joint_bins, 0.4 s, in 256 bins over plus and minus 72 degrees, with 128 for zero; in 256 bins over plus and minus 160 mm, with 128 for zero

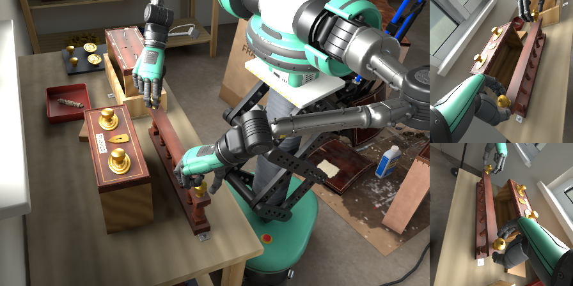R joints 132 46 -129 125 79 -34 36, 442 -60 142, 1 -1 -100, 68 73 0, 38, tips 15 20 124, 24 73 126, 7 74 125, -10 41 65, -22 40 57. L joints 120 74 -118 102 115 -49 -35, 508 283 140, 0 0 -100, -60 80 0, 38, tips 15 -20 124, 24 -74 125, 7 -73 125, -10 -40 66, -22 -39 59. Torso joints 235. Camera 838 775 773, -45 -61 -65, -83 55 6

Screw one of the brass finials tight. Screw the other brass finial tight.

101 134 155 109 182 112 25 101 128 128 128 128 128 128 128 128 128 128 127 129 128 128 129 136 134 122 148 72 132 218 103 128 128 128 128 128 128 128 128 128 128 128 128 128 128 128 128
